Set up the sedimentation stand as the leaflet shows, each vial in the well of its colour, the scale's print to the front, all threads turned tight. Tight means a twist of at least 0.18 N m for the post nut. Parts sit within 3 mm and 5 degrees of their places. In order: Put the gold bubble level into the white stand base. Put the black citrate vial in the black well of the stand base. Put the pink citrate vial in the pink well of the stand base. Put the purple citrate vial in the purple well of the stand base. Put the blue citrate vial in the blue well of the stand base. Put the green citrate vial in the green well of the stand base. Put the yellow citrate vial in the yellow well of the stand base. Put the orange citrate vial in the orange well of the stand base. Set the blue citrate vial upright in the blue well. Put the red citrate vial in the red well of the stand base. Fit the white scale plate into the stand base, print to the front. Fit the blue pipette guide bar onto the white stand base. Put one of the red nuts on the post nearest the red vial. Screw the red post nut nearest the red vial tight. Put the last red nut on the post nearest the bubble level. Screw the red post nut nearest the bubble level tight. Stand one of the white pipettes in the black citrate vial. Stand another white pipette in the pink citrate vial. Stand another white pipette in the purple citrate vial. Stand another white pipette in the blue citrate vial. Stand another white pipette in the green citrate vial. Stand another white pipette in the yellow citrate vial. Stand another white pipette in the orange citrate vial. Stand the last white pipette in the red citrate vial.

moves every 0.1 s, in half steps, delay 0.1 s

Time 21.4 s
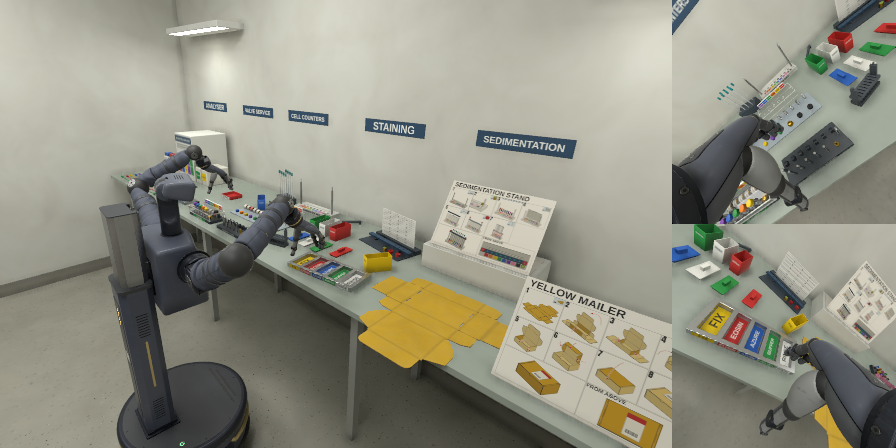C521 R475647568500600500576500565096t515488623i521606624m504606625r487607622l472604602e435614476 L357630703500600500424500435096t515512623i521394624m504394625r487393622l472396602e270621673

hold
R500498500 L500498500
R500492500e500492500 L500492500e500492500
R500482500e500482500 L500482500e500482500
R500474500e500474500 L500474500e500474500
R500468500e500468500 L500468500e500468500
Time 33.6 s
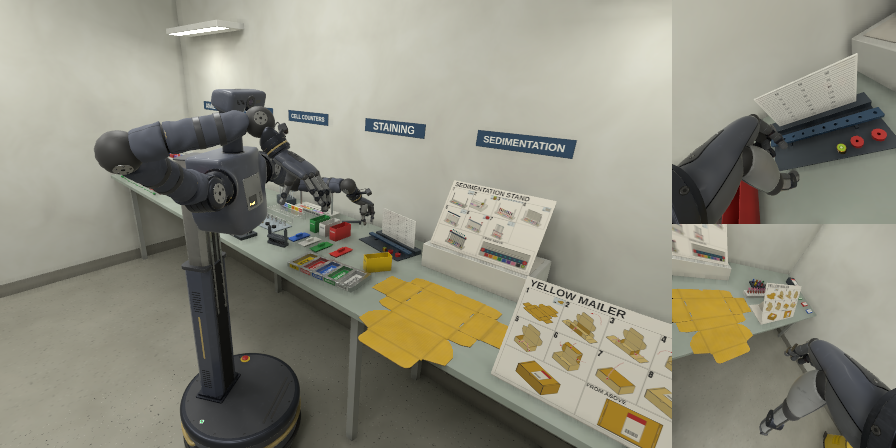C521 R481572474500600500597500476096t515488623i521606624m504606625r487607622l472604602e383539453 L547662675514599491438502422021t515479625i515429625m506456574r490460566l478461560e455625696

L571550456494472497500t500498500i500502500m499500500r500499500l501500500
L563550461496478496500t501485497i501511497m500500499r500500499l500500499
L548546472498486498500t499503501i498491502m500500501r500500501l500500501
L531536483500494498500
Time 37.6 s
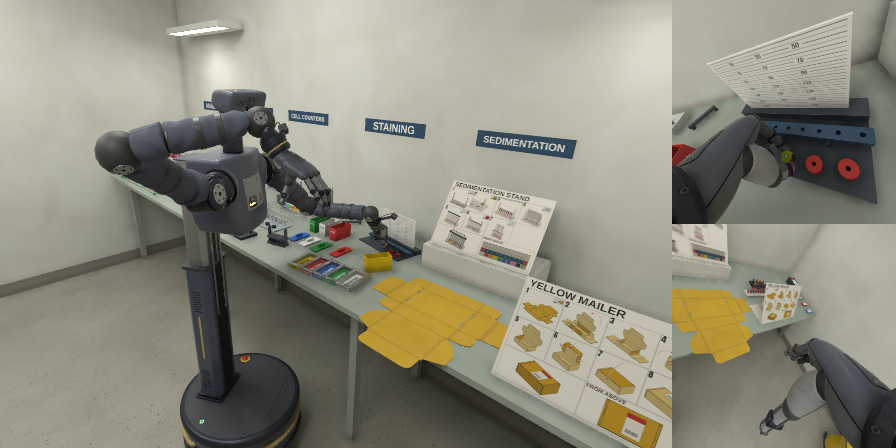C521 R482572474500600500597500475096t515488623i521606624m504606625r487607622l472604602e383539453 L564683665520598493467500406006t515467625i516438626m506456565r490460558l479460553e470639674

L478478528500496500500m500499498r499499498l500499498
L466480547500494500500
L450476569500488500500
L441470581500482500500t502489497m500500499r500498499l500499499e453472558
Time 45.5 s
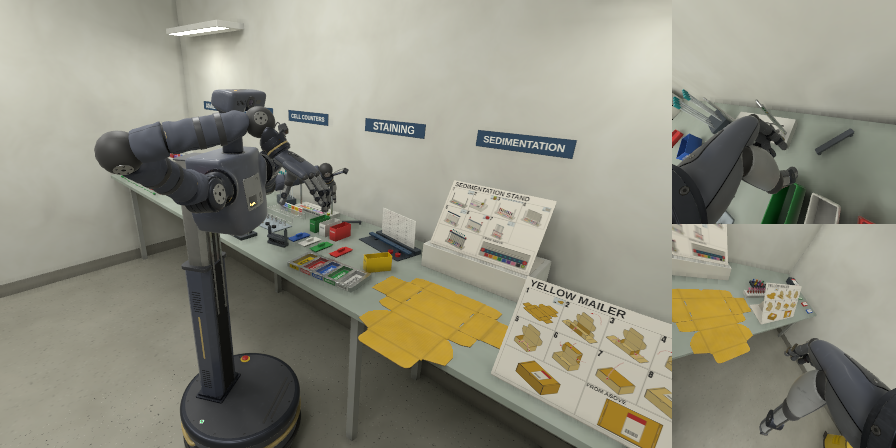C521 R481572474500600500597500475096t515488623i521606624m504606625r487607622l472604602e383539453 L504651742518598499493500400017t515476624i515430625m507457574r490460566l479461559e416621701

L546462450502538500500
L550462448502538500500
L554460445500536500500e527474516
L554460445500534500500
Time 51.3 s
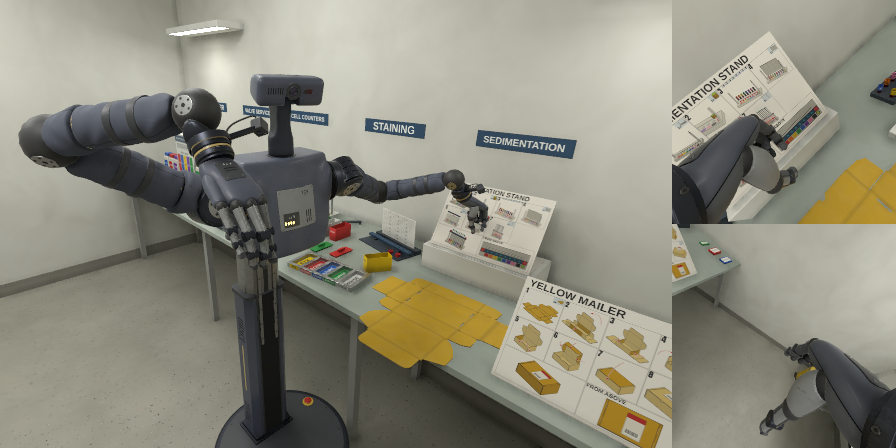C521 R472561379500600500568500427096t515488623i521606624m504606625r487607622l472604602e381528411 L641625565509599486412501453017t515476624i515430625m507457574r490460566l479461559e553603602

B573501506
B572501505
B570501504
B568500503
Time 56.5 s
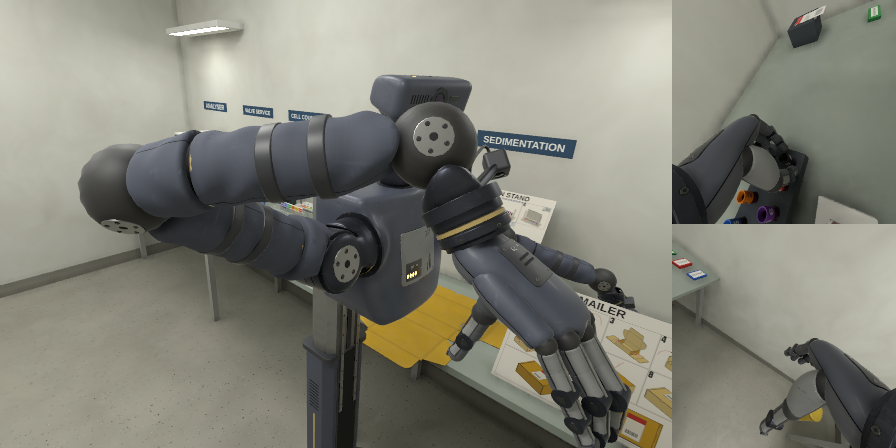C521 R542561314500600500572500430096t515488623i521606624m504606625r487607622l472604602e446528346 L728682482499599484400500509015t515474624i515433625m507456574r490460566l479461559e632613518

Lt500496500i500504500
Lt500495500i500505500
Li500505500
Lt499496500i500506500
Lt500497500i501505500
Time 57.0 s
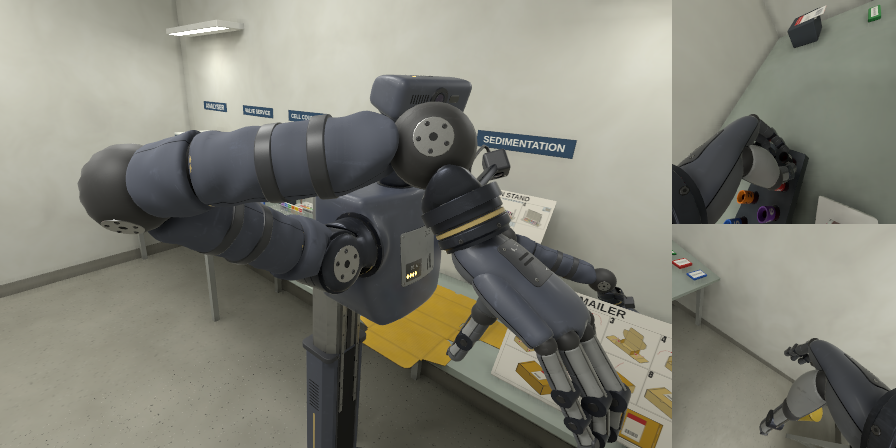C521 R542561314500600500572500430096t515488623i521606624m504606625r487607622l472604602e446528346 L728682482499599484400500509007t515469624i515439626m507456574r490460566l479461559e632613518

Lt500496500i501506500
Lt500498499i500503499
Lt501494498i501507497m500501498r500500498l500500499
Lt501490497i501510496m500500497r500500497l500500497
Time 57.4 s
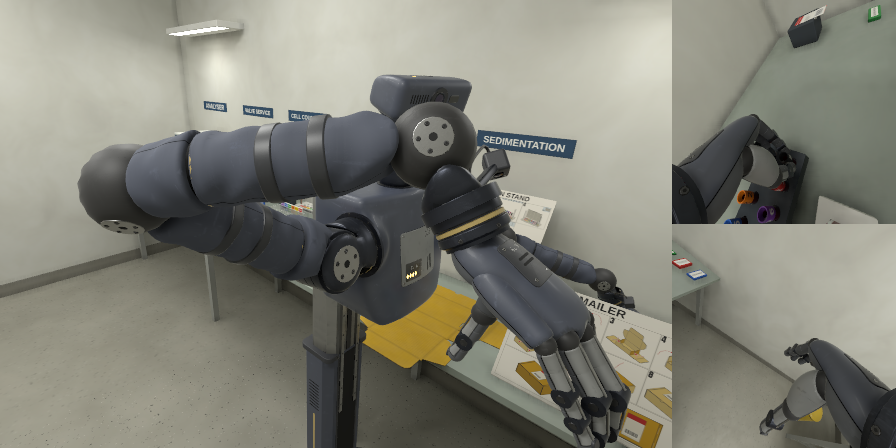C521 R542561314500600500572500430096t515488623i521606624m504606625r487607622l472604602e446528346 L728682482499599484400500509005t515468624i516442625m507456574r490460566l479461559e632613519

Lm500500497r500500497
L500498500t501489497m500500497r500500497l501500497
Lm500500497r500500497
L500496500m500500497r500500497l501499498
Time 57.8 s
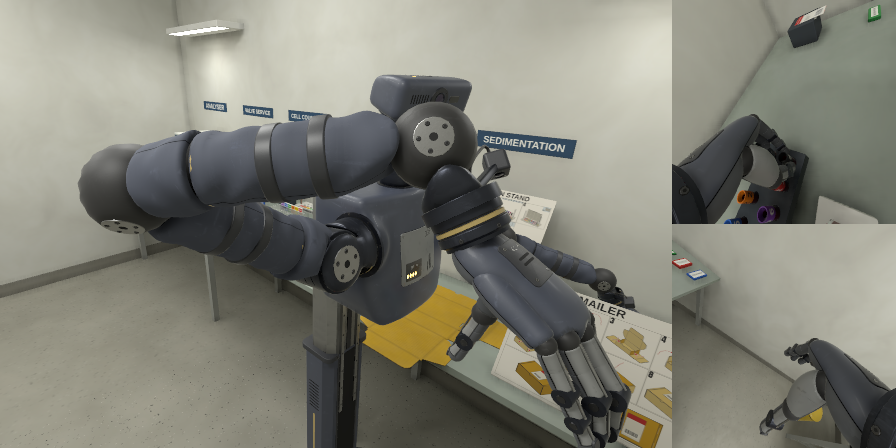C521 R542561314500600500572500430096t515488623i521606624m504606625r487607622l472604602e446528346 L728682482499599484400500509004t515467624i516442625m507456570r490460562l479461556e632613519

L500486500i501510497m500500497r500500497l500500498
L500472500i502510497m500500497l500500498
L500460500m500500497r500499497l500500498
L498450502m500500497l500499498
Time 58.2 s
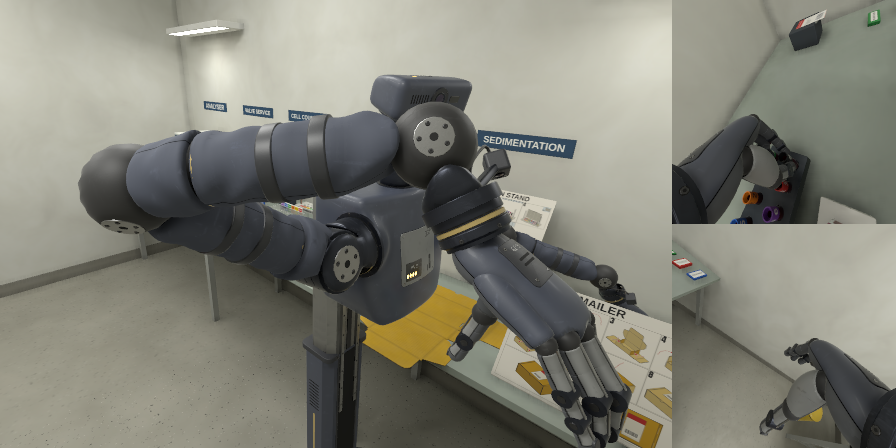C521 R542561314500600500572500430096t515488623i521606624m504606625r487607622l472604602e446528346 L728677482499599484400500509004t515467624i516442625m507456566r490460559l479460553e632610521

L493438507500496500500
L483426513500494500500m500499498r499499499l500499499
L472420520500492500500
L462420525500492500500e472452553
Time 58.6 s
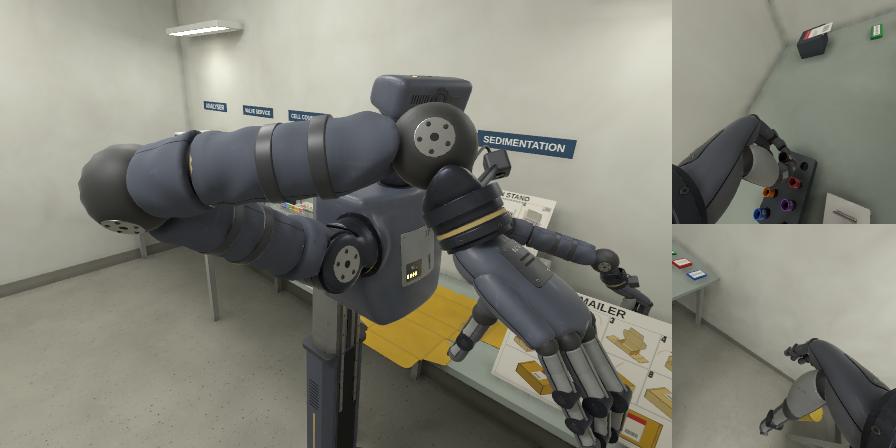C521 R542561314500600500572500430096t515488623i521606624m504606625r487607622l472604602e446528346 L725662485500599485400501505004t515467624i516442625m507455563r490459557l478459551e630599530

L454424530500492502500t502489497r500499499l500499499e456486546
R498500500 L451430538498490502500
L448440547500490500500
L448450549500492500500
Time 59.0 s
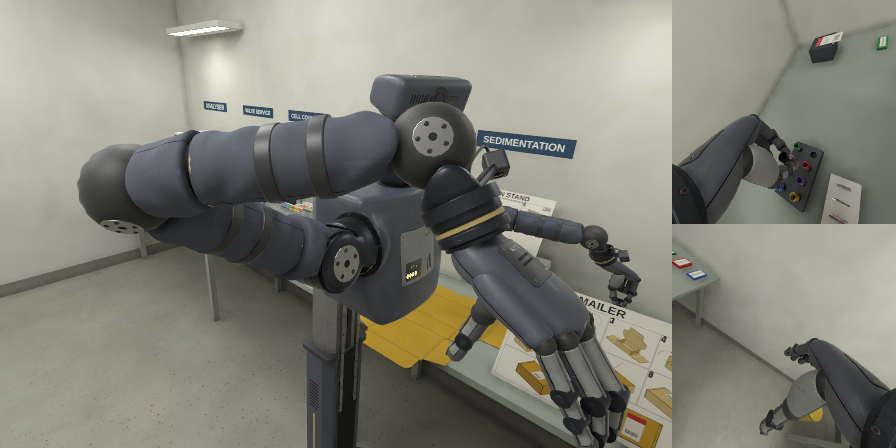C521 R542561314500600500572500430096t515488623i521606624m504606625r487607622l472604602e446528346 L714647492501599484400501498004t515467624i516442626m507455563r490458556l478458551e619599539

R502500500 L457464542
L470478531
L485492515
hold
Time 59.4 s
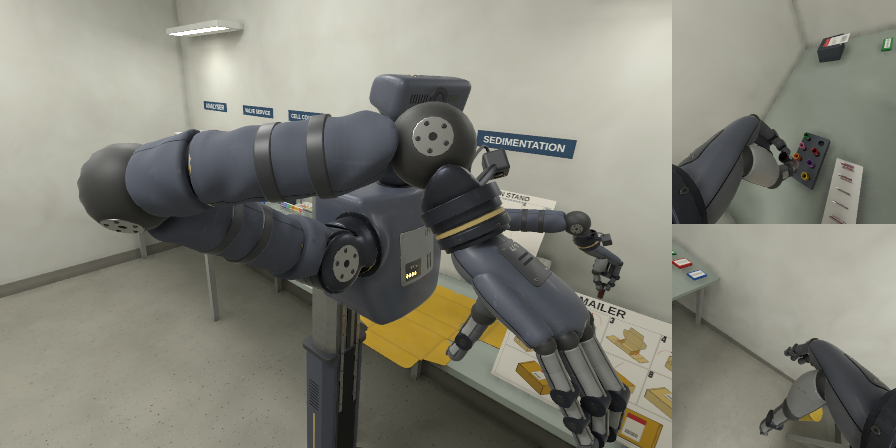C521 R542561314500600500572500430096t515488623i521606624m504606625r487607622l472604602e446527346 L708641498501599484400501496004t515467624i516442626m507455563r490458556l478458551e611603542

R500500500 L500500500
hold
hold
R498500500 B498500500
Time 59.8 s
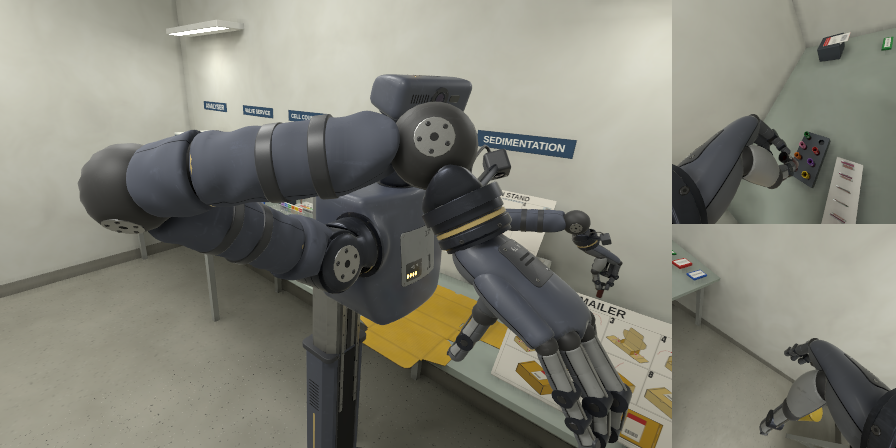C521 R542561314500600500572500430096t515488623i521606624m504606625r487607622l472604602e446527346 L708641498501599484400500496004t515467624i516442626m507455563r490458556l478458551e611603542

L500500498 B494500500
B488500500
B482500499
B477500498
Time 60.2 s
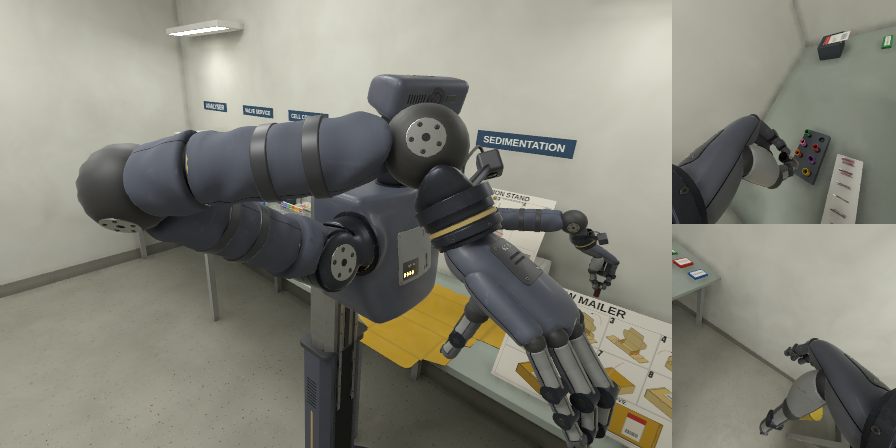C521 R539561317500600500572500430096t515488623i521606624m504606625r487607622l472604602e443528349 L705641501501599484400500496004t515467624i516442626m507455563r490458556l478458551e608603545

L496498504 B472500497
B467500497
B462500497
B458500496
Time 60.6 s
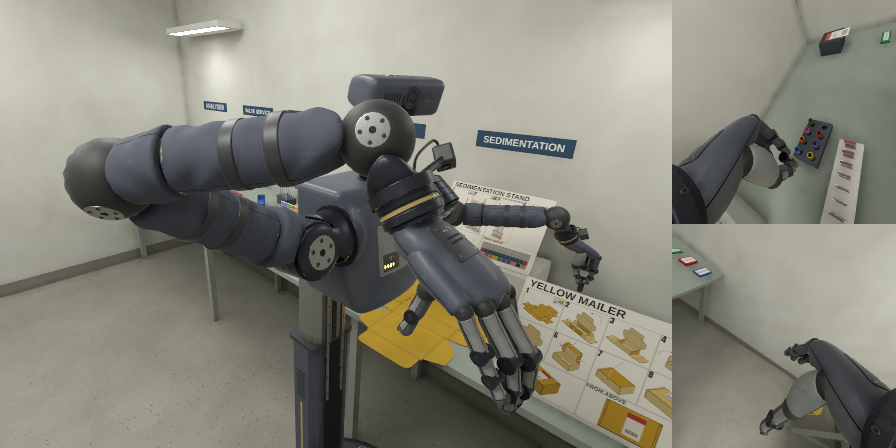C521 R528561327500600500571500430096t515488623i521606624m504606625r487607622l472604602e432528359 L695641510501599484400500497004t515467624i516442626m507455563r490458556l478458551e599603554

B453500496
B449500496
B445500496
B442500495
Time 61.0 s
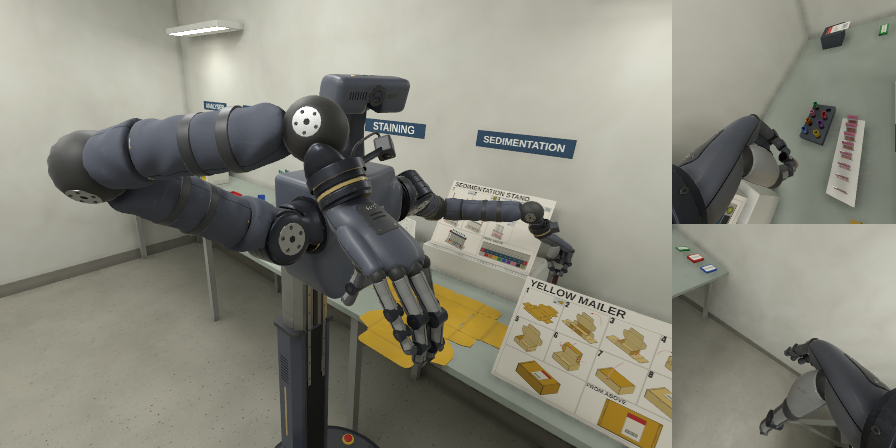C521 R511561342500600500570500429096t515488623i521606624m504606625r487607622l472604602e416528376 L680641523501599484400500498004t515467624i516442626m507455563r490458556l478458551e585603569

B438500495
B435501494
B433501494
Lt503489497m500500499r500499500 B431501496
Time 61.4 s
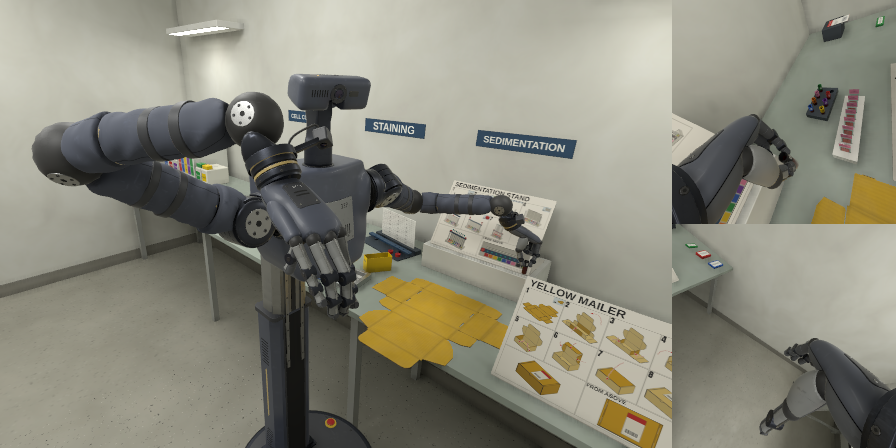C521 R489561362500600500569500427096t515488623i521606624m504606625r487607622l472604602e394528397 L662641539500599484400500500004t515467624i516442626m507455563r490458556l478458551e567603587

B429500497
B427500496
B426500494
B425501493
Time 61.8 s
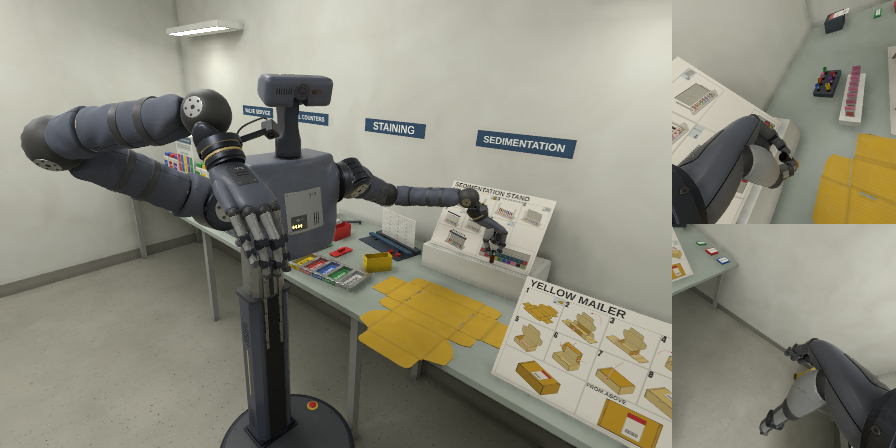C521 R466561384500600500568500427096t515488623i521606624m504606625r487607622l472604602e372528421 L641641560500599484400500501004t517467624i516442626m507455562r490457556l478458551e547603609

B425501494
B425500495
B425500496
B425500494
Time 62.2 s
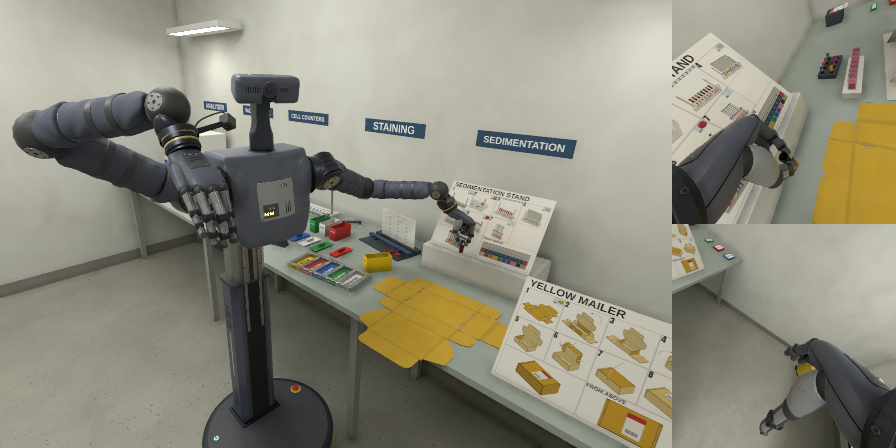C521 R442561408500600500567500426096t515488623i521606624m504606625r487607622l472604602e348528446 L620641581500599484400500503004t517467624i516442626m507455562r490457556l478458551e527603631

B427501494
B429501494
B431500495
Lt500489496 B433500497
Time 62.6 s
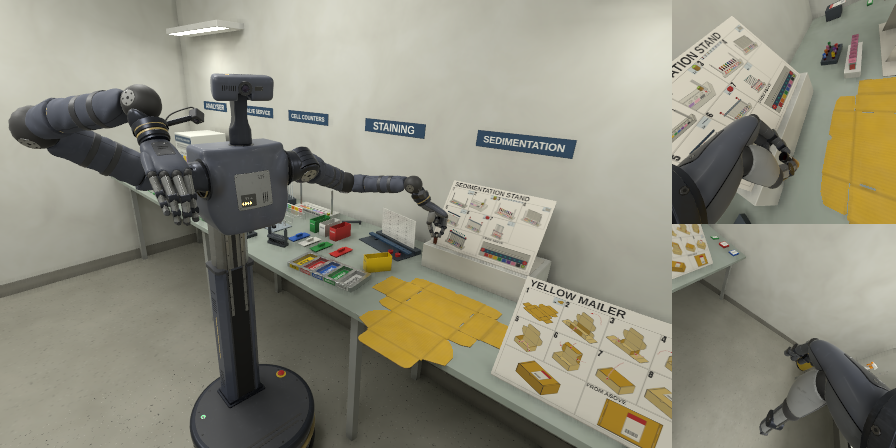C521 R419561431500600500565500424096t515488623i521606624m504606625r487607622l472604602e326528471 L600641601500599484400500505004t517467624i516442626m507455562r490457556l478458551e508603653

B435500495
B438500494
B441500495
R500500498 B445500496
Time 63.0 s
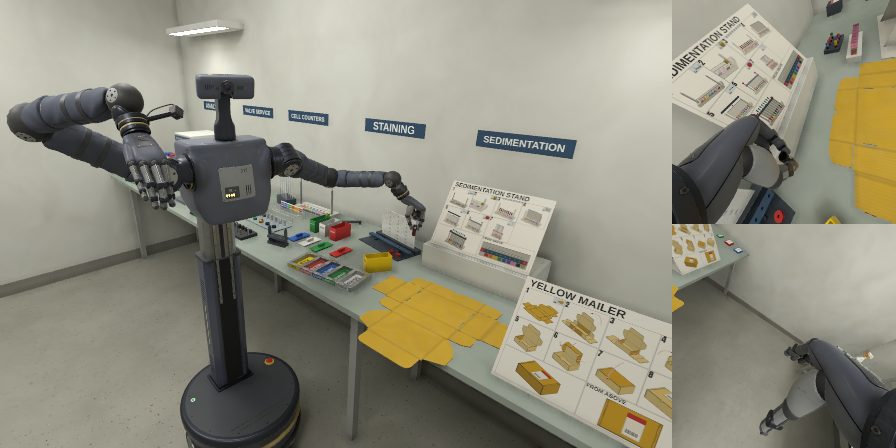C521 R402561450500600500565500424096t515488623i521606624m504606625r487607622l472604602e312528488 L585641617500599484400500506004t516467624i516442626m507455562r490457556l478458551e495603667

B449500496
B454500496
L502502498 B458500496
B462500497
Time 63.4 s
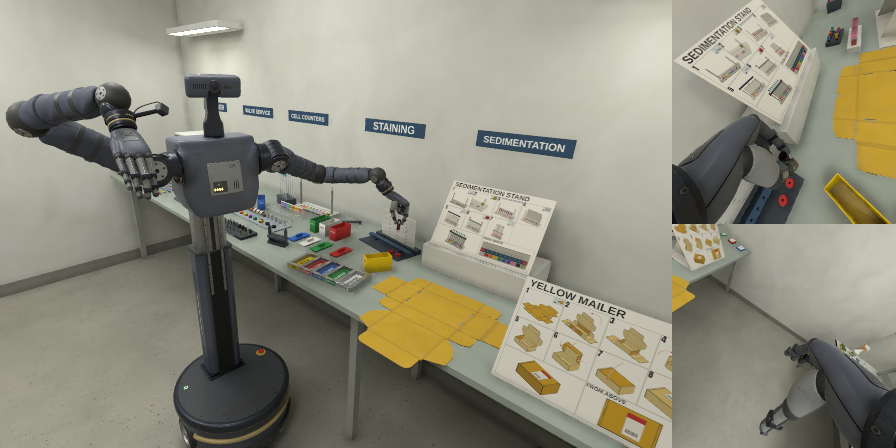C521 R385561468500600500564500423096t515488623i521606624m504606625r487607622l472604602e293528509 L570641633499599484400500507004t516467624i516442626m507455562r490457556l478458551e479603687

B467500497
B472500497
B477500498
B482500499
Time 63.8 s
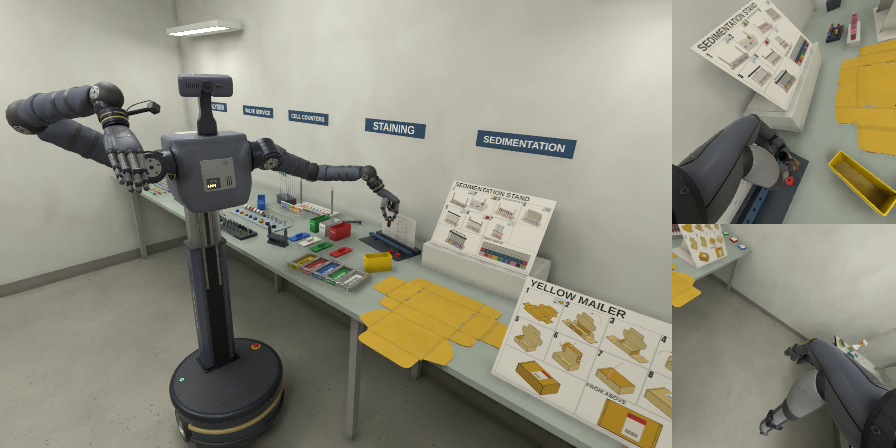C521 R376560478500600500563500422096t515488623i521606624m504606625r487607622l472604602e285528520 L562641641499599484400501508004t516467624i516442626m507455562r490457556l478458551e472603696

B488500499
B493500500
B497500502
B500500511
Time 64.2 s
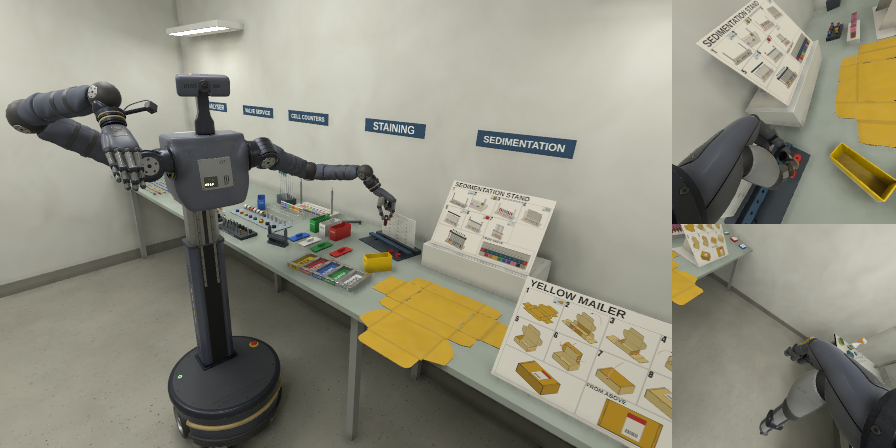C521 R373561480500600500563500422096t515488623i521606624m504606625r487607622l472604602e282528523 L560641644499599484400500508004t516467624i516442626m507455562r490457556l478458551e469603698

B501500524
R502500500 L500500502 B500500538
B500500550
R502498504 L499500506 B500500560
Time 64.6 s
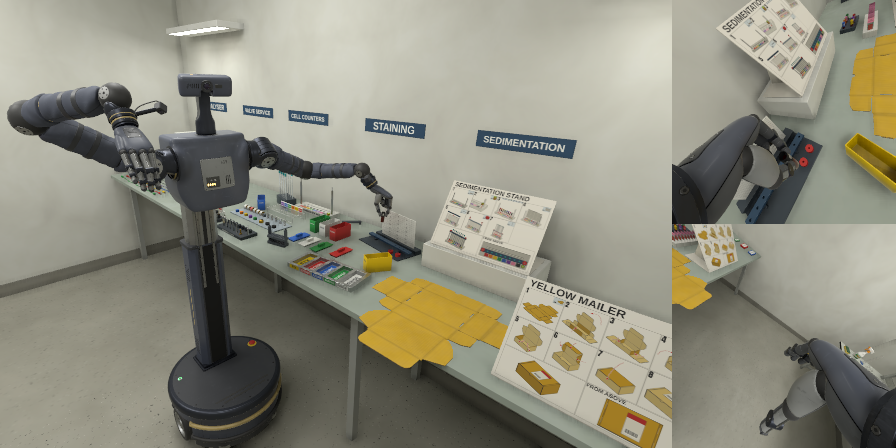C521 R387561481500600500570500429096t515488623i521606624m504606625r487607622l472604602e292528514 L556641662501599484400500498004t516467624i516442626m507455562r490457556l478458551e461603708

B500500568
R502500500 L500502502 B500500573
L500500500500498500500 B500500575
B500500575
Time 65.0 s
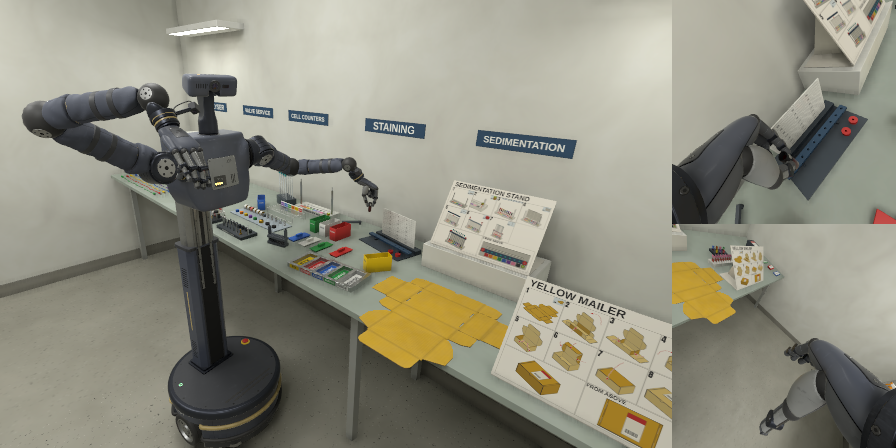C521 R416561487500600500584500446096t515488623i521606624m504606625r487607622l472604602e315527500 L541641701504599485403500476004t516467624i516442626m507455562r490457556l478458551e438603724

B500500573
B500500569
B500500561
B500500551
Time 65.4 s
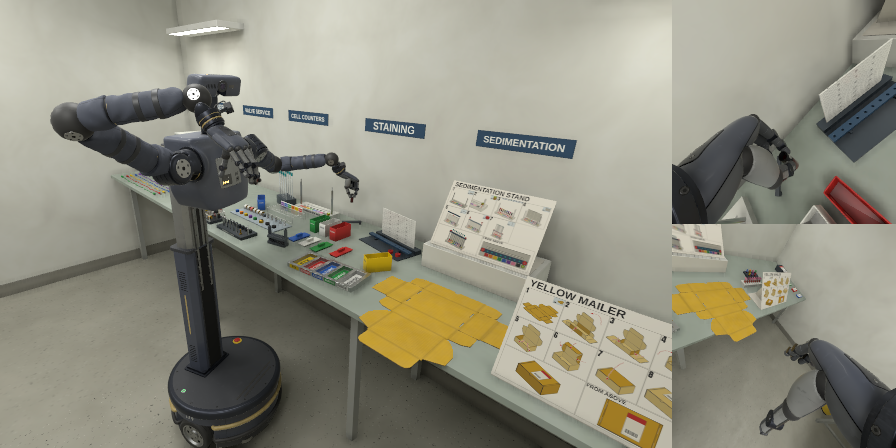C521 R441561499500600500593500464096t515488623i521606624m504606625r487607622l472604602e340527491 L520641734507599486410500456004t516467624i516442626m507455562r490457556l478458551e414603736

B500500539
R498500498 B500500527
L502500496 B500500513
R498500496 L504500496
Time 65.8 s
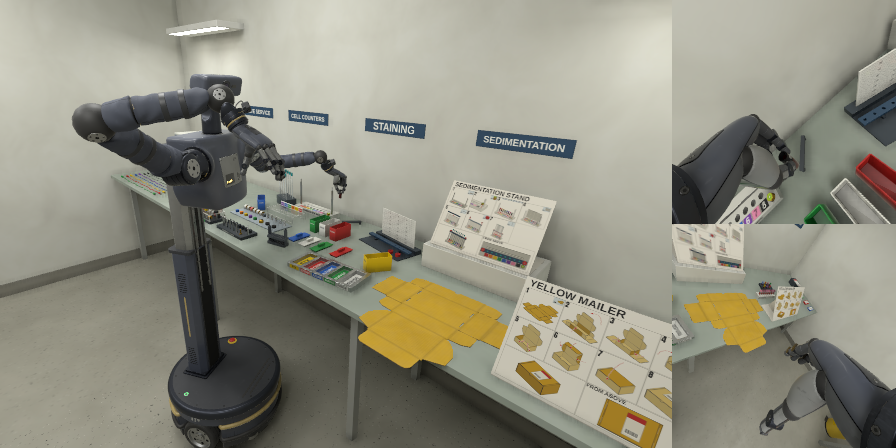C521 R450561506500600500596500472096t515488623i521606624m504606625r487607622l472604602e351527488 L509641747508599486414500449004t516467624i516442626m507455562r490457556l478458551e403603739

hold
hold
L498500500500502500500
R498500502 Lt501490498i501511496
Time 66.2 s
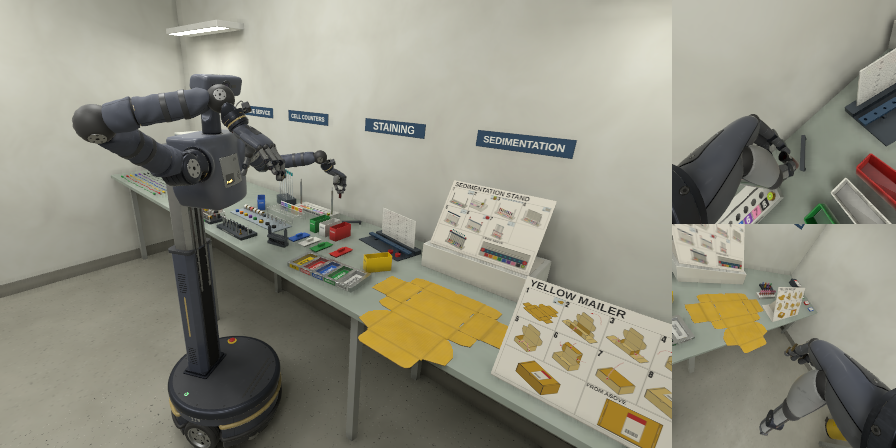C521 R450561505500600500596500472096t515488623i521606624m504606625r487607622l472604602e351528488 L509641746508599487414500449004t516467624i516442626m507455562r490457556l478458551e404603739

hold
hold
hold
L489498509
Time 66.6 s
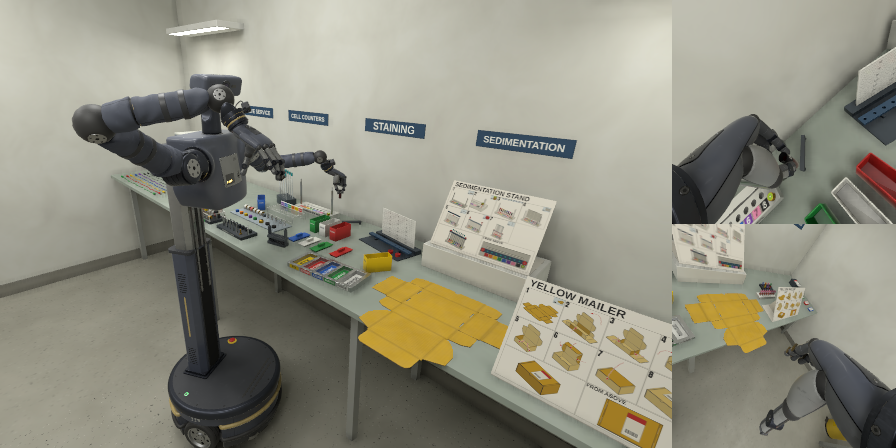C521 R450561505500600500596500472096t515488623i521606624m504606625r487607622l472604602e350528488 L509641746508599486414500450004t516467624i516442625m507455562r490457556l478458551e404603739

L476498522
L457504538500496500500
L442508551500492500500
L431514560500486500500
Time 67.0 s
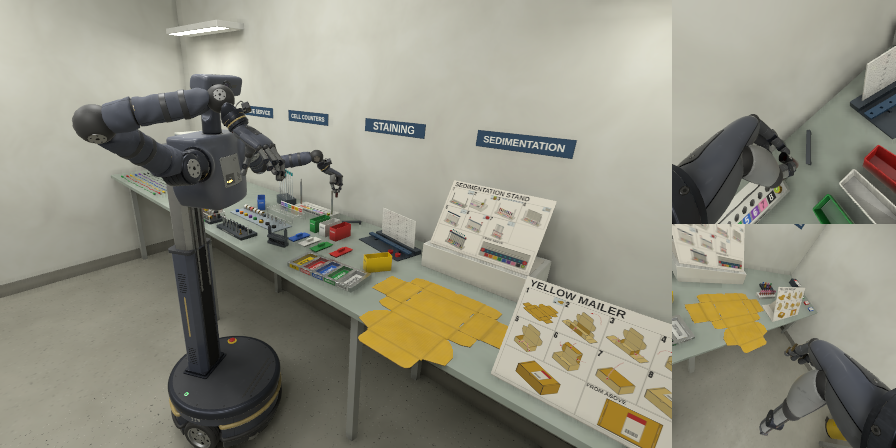C521 R450561505500600500596500472096t515488623i521606624m504606625r487607622l472604602e350528488 L501642753509599487415500447004t516467624i516442625m507455562r490457556l478458551e397607737

L427518566500480500500e445516485
L430522568500478500500
L436528570500478502500
L452542574500480502500
